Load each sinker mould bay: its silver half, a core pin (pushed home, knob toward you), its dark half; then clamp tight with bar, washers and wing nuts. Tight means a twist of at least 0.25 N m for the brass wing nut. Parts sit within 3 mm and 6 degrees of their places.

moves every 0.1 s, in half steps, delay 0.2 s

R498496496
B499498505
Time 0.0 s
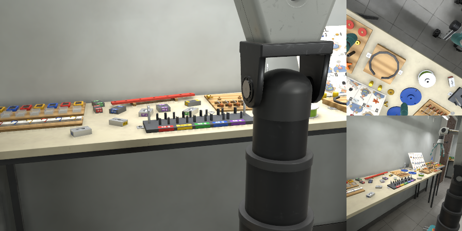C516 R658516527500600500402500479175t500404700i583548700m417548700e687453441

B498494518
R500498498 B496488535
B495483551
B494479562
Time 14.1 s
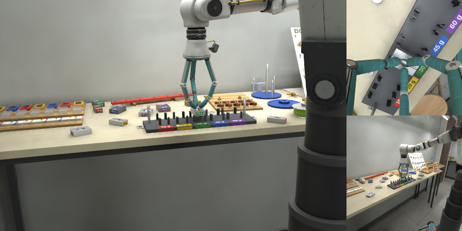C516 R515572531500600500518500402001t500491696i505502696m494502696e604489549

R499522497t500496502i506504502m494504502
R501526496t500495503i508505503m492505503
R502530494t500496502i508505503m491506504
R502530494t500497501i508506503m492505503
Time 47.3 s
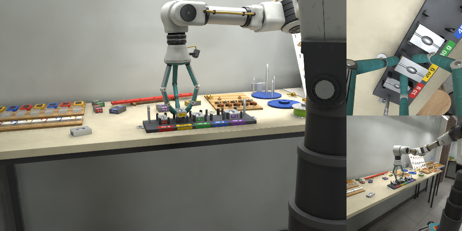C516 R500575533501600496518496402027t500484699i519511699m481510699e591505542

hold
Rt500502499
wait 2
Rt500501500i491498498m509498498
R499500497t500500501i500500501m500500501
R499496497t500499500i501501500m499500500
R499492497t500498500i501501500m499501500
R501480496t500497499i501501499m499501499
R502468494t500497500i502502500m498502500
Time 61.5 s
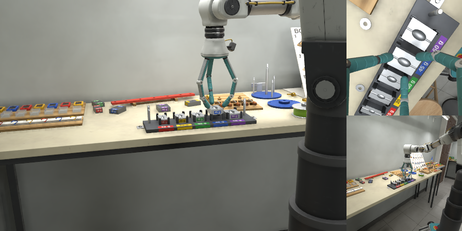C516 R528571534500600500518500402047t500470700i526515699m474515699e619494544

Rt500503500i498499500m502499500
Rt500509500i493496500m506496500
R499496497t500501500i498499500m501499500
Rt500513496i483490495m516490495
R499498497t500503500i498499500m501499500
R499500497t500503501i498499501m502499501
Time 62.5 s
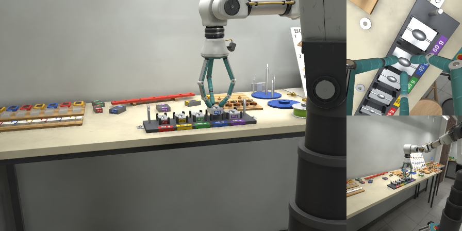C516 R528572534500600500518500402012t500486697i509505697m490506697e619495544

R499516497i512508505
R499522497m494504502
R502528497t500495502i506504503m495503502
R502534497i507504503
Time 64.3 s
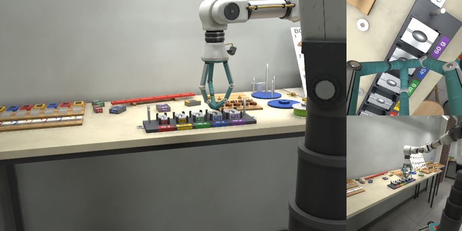C516 R529572535500600500511500401000t500496695i504502695m496502694e620495544

R507494533500604500500
R506496535500606500500
R506498530500598500500
R506498520500568500500
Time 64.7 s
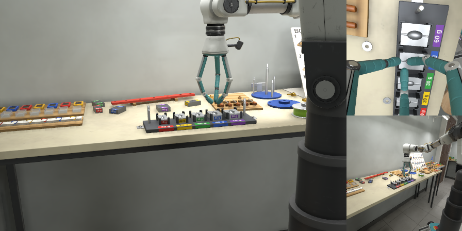C516 R530570540500600500461500408016t500485699i512507700m488507699e621495544

R503498509
hold
hold
hold
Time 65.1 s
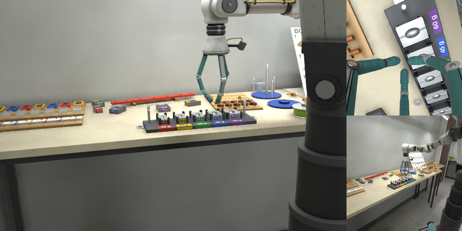C516 R530570543500600500431500427017t500485699i512508700m488508699e622495543

hold
R502498504500518500500
R502498511500536500500
R504498519500562500500
R507498526500582500500
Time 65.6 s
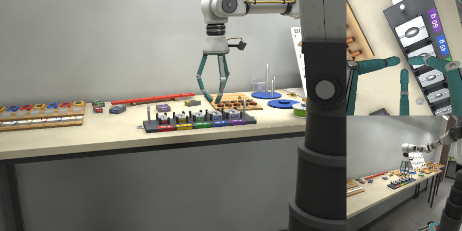C516 R530570544500600500428500431017t500485699i513508700m488508699e622495543

R506498530500596500500
R507496533500604500500
R506496535500606500500
R508496536500606500500
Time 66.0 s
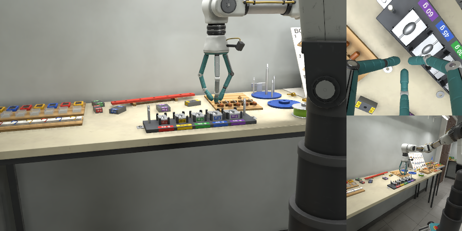C516 R531570548500600500406499466017t500485699i513508700m488508699e623496543

R508498536501608498500
R508498536501608498500
R506498535500608500500
R506500535500608500500
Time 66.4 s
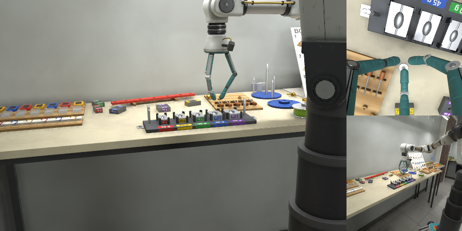C516 R532570554500600500402500522017t500485699i513508700m488508699e623497542

R508500536500608500500
R508502536501606498500
R508504536501606498500
R507506533501602498500e499508497
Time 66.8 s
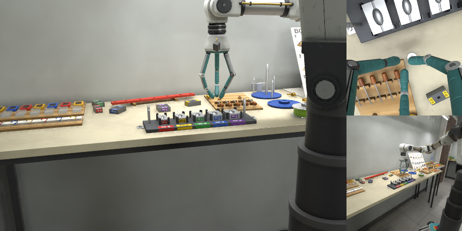C516 R533570560500600500430500571017t500485699i513508700m488508699e623499542

R506504528500588500500
R505502522502570501500
R504500512502546501500
hold
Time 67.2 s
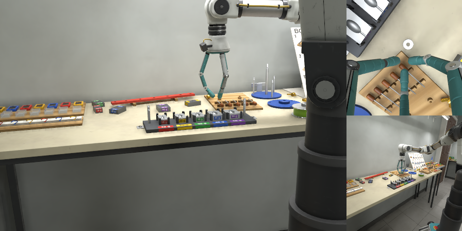C516 R534571565500600499475501597017t500485699i513508700m488508699e623500541

R500498500
hold
hold
hold
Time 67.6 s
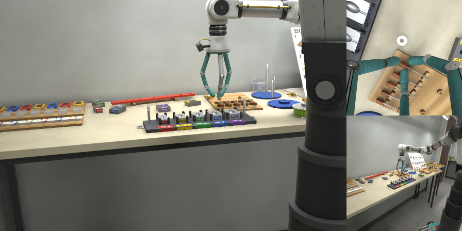C516 R535571567500600500489500599017t500485699i513508700m488508699e623500541

R515514503
R527532506
R531550508
R521554504
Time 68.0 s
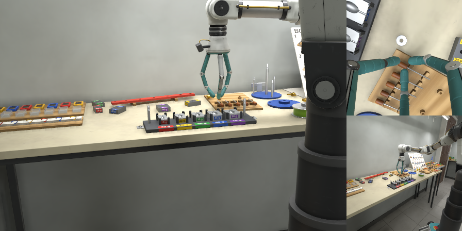C516 R536573567500600500490500599017t500485699i513508700m488508699e624500541

R511540502
R504524498
hold
hold
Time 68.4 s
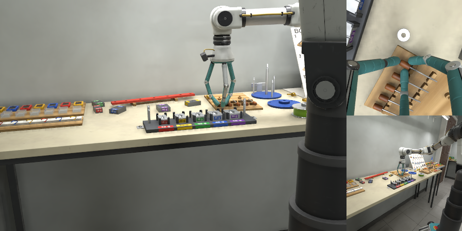C516 R539580568500600500489500599017t500485699i513508700m488508699e626502539

R499498497
hold
hold
hold
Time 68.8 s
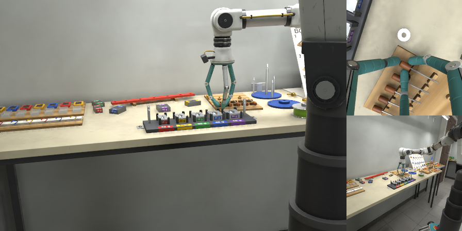C516 R539581568500600500489500599017t500485699i513508700m488508699e626502539

hold
Ri497498501m503498501
hold
Ri496498500m504498500
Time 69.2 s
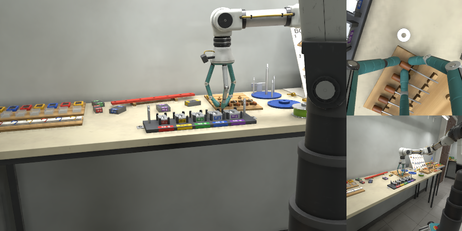C516 R539581568500600500489500599016t500485699i512507700m488507700e626502539

Ri494497499m505497499
Ri493497498m506497499
Ri493497497m507497498
Ri492497497m508498497
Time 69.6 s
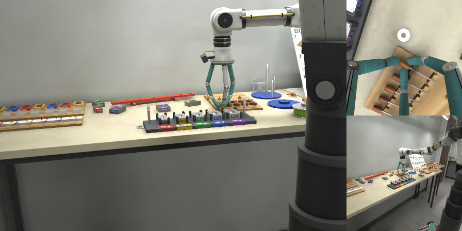C516 R539581568500600500489500599014t500484700i510505701m489505701e626502539

Ri492498497m509499497
Ri491499498m510500498
hold
hold
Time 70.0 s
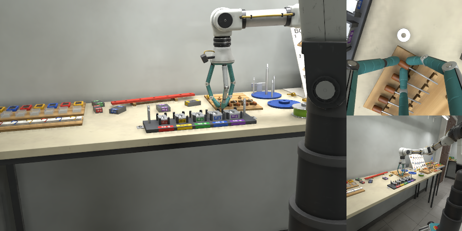C516 R539581568500600500489500599013t500484700i510505700m490505701e626502539

R501472498
R497448493
R477430469500500500500
R453432436
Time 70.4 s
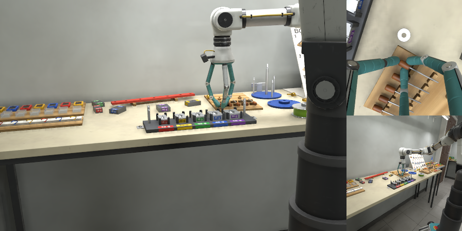C516 R539578568500600500489500599013t500484700i510505701m490506701e626501540

R427444403498496499500
R409458379
R400470368500494500500
R397482361500494500500
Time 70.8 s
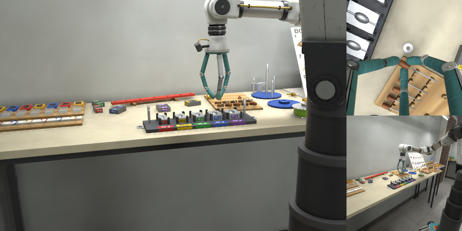C516 R530570557500600500488500599013t500484700i510505701m490506701e620503540

R395490360500494500500e397534493
R393494359500494500500e392520497
R393498359e387504501
R395504360500494500500e383508493
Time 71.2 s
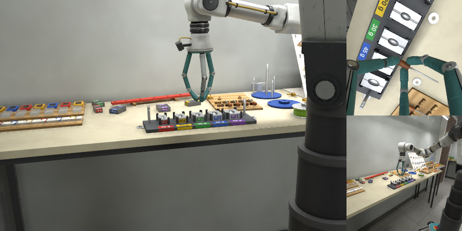C516 R514568536500600500485500599013t500484700i510505701m490506701e603510539

R398508363e382500490
R406514372499494502500e388506482
R427526400e418510480
R453540433
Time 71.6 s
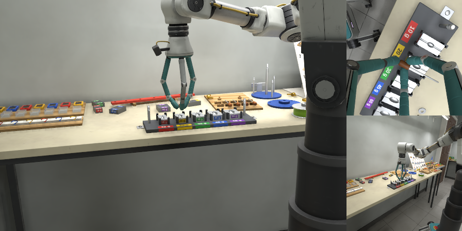C516 R498569515501600500483500598013t500484700i510505701m490506701e584511538

R476536463
R492524483500500500500
hold
hold
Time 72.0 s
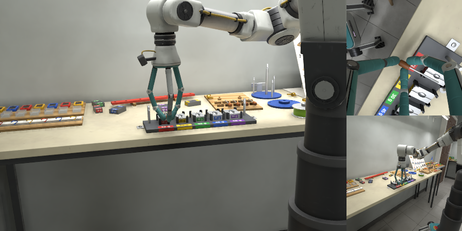C516 R492574507500600500482501598013t500484700i510505701m490506701e578513535

R499498497
hold
R500496500
R496498509493502500500
R491498521485504497500
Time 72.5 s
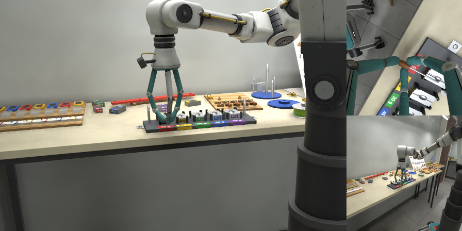C516 R491575507500600500482501598013t500484700i510505701m490506701e578514534

R490500534
R489502538
R492504535
R495504530
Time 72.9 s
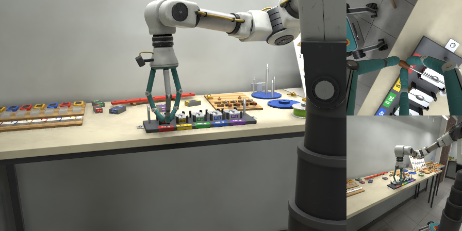C516 R490575511502600493483507598013t500484700i510505701m490506701e578513535

R497506522
R497506515
R498506506
R499506502
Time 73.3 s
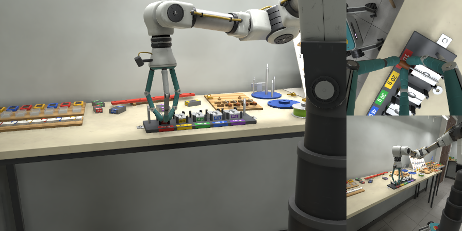C516 R489576515502600493483508598013t500484700i510505701m490506701e578512536

R500506500
hold
R501504498
hold
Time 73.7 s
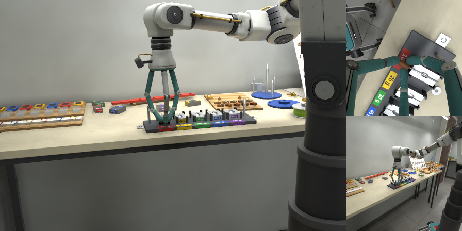C516 R489577516502600493483507598013t500484700i510504701m490505701e578512536

hold
hold
Ri493500498m507500498
Ri498500500m502500500
Rt500499500i501500500m499500500
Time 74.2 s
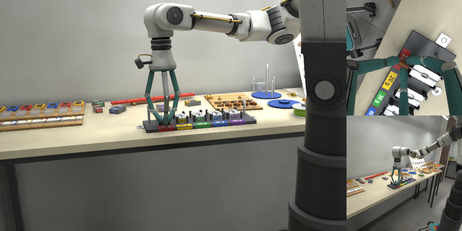C516 R489577515501600493483507598013t500484700i511504701m490504701e578512535

Rt500498500i501501500m499501500
Rt500498500i502502500m499502500
Rt500497500i502503500m498503500
Rt500499500i502503500m498503500
Rt500501500i502503500m498503500
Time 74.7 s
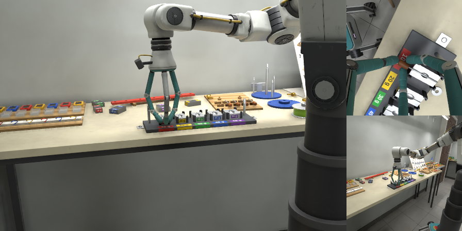C516 R489578516502600493483507598016t500482700i512504701m488504701e578512535

Rt500504500i502503500m498503500
Rt500503500
R499496497i501503501
R499492497
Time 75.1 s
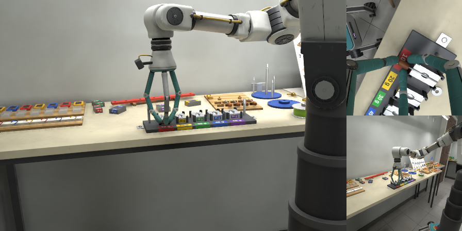C516 R489578515502600493483507598020t500483700i515505700m486506701e578512535

R501486496
R502476494508498503500i499502500m501502500
R503468492514496504500
R503474492515496503500m501501500
Ri501501500m499500500
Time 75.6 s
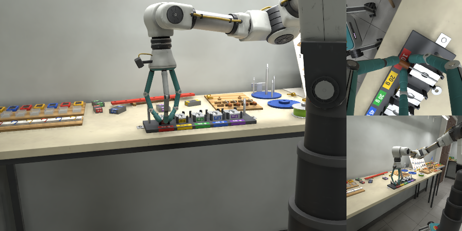C516 R489576515501600494483506598020t500484700i515507701m486508701e578512536

Ri500500499m499500499
Rm500500499
R499496497t500501500i499500499
hold
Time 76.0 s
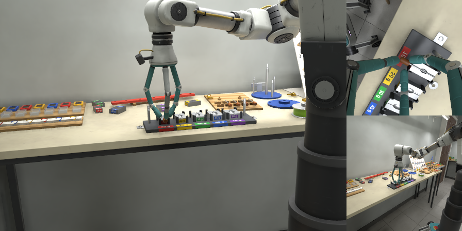C516 R490573515500600500482500598020t500484700i514508700m486508700e578511536

R500496500t500504500i496498500m503498500
R496496517t500506500i495497500m505497500
R494496534t500506500i495497500m505497500
R492498549t500506500i495497500m505497500
R491502554t500506500i495497500m505497500
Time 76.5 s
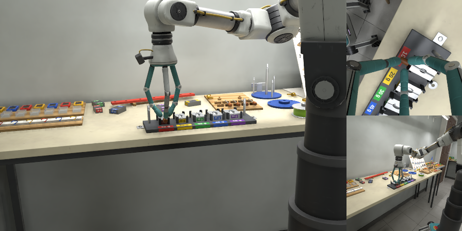C516 R489573516500600500481500598010t500489700i510506700m490506700e578511536

R491506547t500506500i495497500m505497500
R494510534t500506498i493496497m507496497
R497510519t500512496i486492494m514492494
R499510509t500506498i492495497m508495497
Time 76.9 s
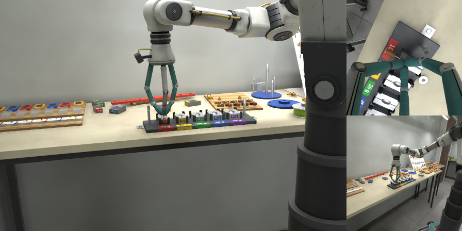C516 R488574524500600500482500598000t500495700i506504701m494504701e578509537

R499512502t500506498
R499514497m507495497
R499518497i493495497
R499520497
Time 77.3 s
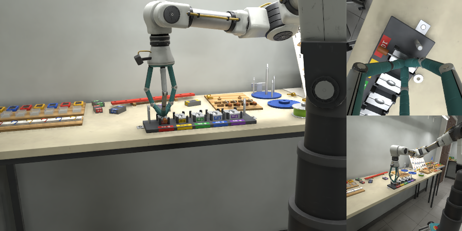C516 R488576526500600500482500598000t500496700i505504700m495504700e578510537

Rt500521490i473484485m527484485
Rt500537479i454473467m546473467
R501518498t500545472i446468456m555468456
Rt500539477i451471463m550471463
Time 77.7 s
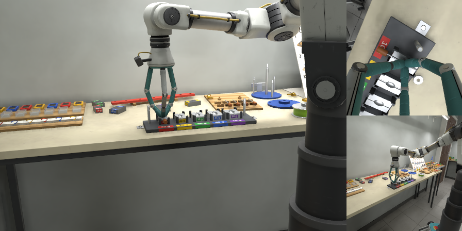C516 R487576526500600500482500598000t500497698i504504699m496503699e578510537

Rt500534482i456474470m545474470
Rt500529486i462476476m539477476
Rt500525489i467479481m534480481
R499508497t500520492i473483486m528484486
R501500496t500516494i480487490m522487490
R502490494t500511497i486491494m515491494
R504480486t500507498i491493496m510494496e505490508
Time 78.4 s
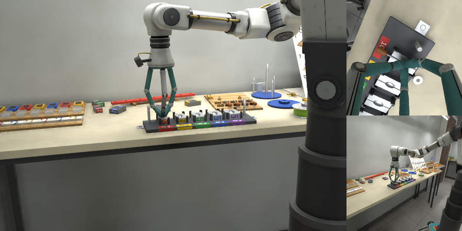C516 R487577526500600500482500598000t500497698i503504699m496503699e578510537

R509476461
R512478434t500509497i489492495m512493495
R515488414t500510496i488491494m513492494
R517496411t500511496i486491494m515491494
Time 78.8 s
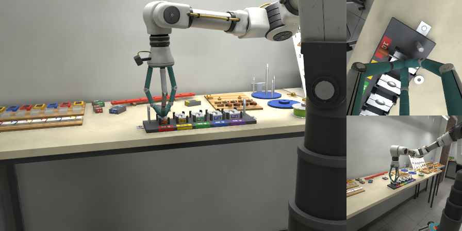C516 R488574524500600500482500598000t500496699i504504700m495503700e578510537

R514506428t500512496i485490493m516490493
R510514452t500513495i483489492m517490492
R506520473t500514494i482488491m518489491
R502522487t500507498i491494496m509494496
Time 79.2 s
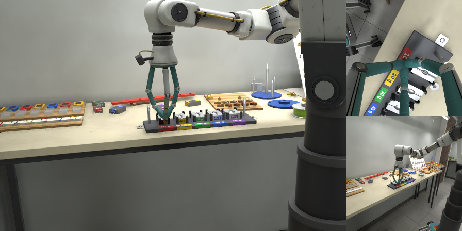C516 R490574512500600500482500598000t500497699i504504700m495503700e578513535

R501518496t500504499i494496498m506496498
R498510503m506496497
R498504506i494496497
R498500506
